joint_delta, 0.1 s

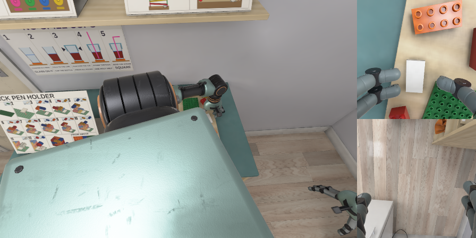R joints 64 -17 2 -6 -67 -67, 623 -43 886, -1 4 -100, 11 99 4, 126, tips 0 -75 146, 12 74 147, -12 74 147. L joints -3 43 84 44 -81 -8, 404 499 850, 3 0 -100, -100 7 -3, 46, tips 0 36 135, 12 -28 131, -12 -28 130. Torso joints 831. Base. Head 71 55. Camera 78 70 1581, 18 53 -82, 94 -33 0

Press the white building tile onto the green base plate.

Ri500500500m500500500 L500500500500500500495t500496494i500500500m500500501 B500500500
